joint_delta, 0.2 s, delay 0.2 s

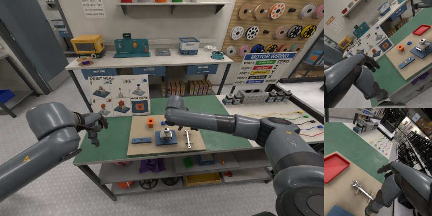R joints 50 54 -64 105 53 -115 154, 537 -274 121, 1 1 -100, -14 -99 -1, 69, tips 17 -11 122, 29 104 124, 6 44 75, -13 40 66. L joints 26 63 -29 142 42 -87 57, 482 157 263, 0 0 -100, -99 15 0, 69, tips 17 -4 124, 27 -89 125, 6 -90 125, -13 -40 66. Torso joints 757. Camera 132 -19 667, 73 -17 -66, -22 -98 0

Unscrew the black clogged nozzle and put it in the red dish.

R604424419457564501552470t500522490i498480493m500500500r500500500 L498500498500496502501499t500501500i500500500m500500500r500500500 T502
